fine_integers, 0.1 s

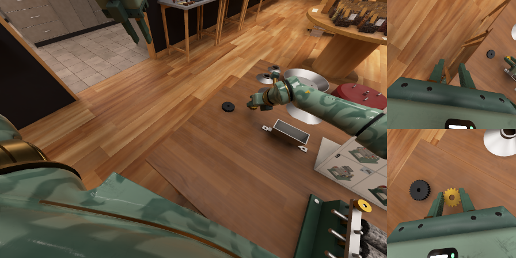R 686 -54 877, 49 28 -82, 48 -88 -1, 37. L 522 373 1148, 34 0 -94, 17 -98 6, 35. Base. Camera 151 30 1319, 53 23 -82, 40 -92 0
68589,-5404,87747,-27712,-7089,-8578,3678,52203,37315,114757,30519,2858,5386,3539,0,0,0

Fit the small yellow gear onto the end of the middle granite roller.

66404,-8011,89983,-27689,-7089,-8547,2684,52145,37274,114806,30524,2857,5397,3539,1,6,3
